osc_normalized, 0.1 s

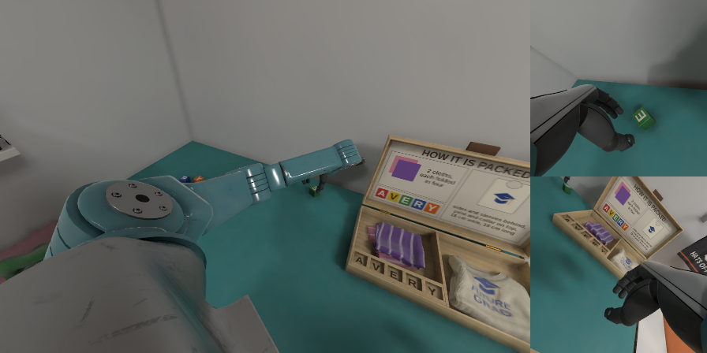R 447 -155 898, 0 0 -100, 91 42 0, 31, tips 15 24 124, 21 70 125, 4 70 126. L 584 441 849, 0 0 -100, -4 -100 0, 44, tips 15 -19 124, 21 -77 125, 4 -79 125. Base. Head 57 39. Camera 129 72 1340, 43 65 -63, 83 -55 0

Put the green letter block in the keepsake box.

[0.000, 0.000, 0.000, 0.000, 0.000, 0.000, 0.36, 0.000, 0.000, 0.000, 0.000, 0.000, 0.000, 0.000, 0.000, 0.000, 0.042, 0.014, -0.024, 0.005, -0.002, 0.006, 0.01, 0.000, 0.000, 0.000, 0.000, 0.000, 0.000, 0.000, 0.000, 0.000, 0.000, 0.000, 0.000, 0.000, 0.000]
